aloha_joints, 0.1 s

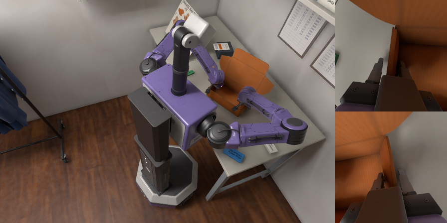R joints 105 43 58 117 -100 -67 97, 513 -134 37, 44 6 -89, 12 -99 0, 41. L joints 110 22 52 113 -88 -84 122, 492 110 27, 44 25 -87, 9 -97 -23, 42. Torso joints 700. Base. Camera -363 -432 1086, 36 44 -82, 79 -62 1
[1.917, 0.377, 0.909, 1.967, -1.534, -1.458, 2.130, 0.45, 1.832, 0.749, 1.014, 2.046, -1.748, -1.167, 1.685, 0.44, 0.700, 0.000, 0.000, 0.000]

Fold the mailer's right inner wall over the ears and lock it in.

[1.906, 0.372, 0.896, 1.962, -1.562, -1.454, 2.142, 0.45, 1.818, 0.762, 1.001, 2.051, -1.811, -1.151, 1.701, 0.26, 0.699, 0.000, 0.000, 0.000]
